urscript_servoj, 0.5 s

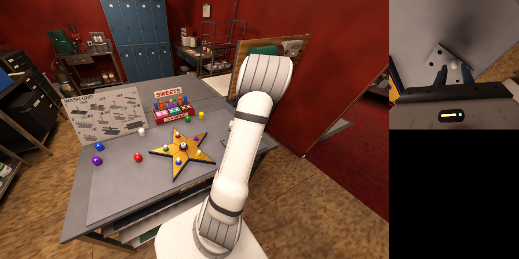R joints 48 23 114 0 42 0, 377 -351 944, 1 0 -100, -74 -67 0, 34. Torso joints 492. Base. Camera -2 114 1529, 66 -32 -68, -44 -90 0
servoj([0.8370, 0.4089, 1.9908, 0.0038, 0.7351, -0.0024])
rq_move(177)
set_torso([0.492])
set_base([0.000, 0.000, 0.0000])

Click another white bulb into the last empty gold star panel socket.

servoj([0.8367, 0.4455, 2.0072, 0.0040, 0.6819, -0.0024])
rq_move(201)
set_base([0.000, 0.000, -0.0002])
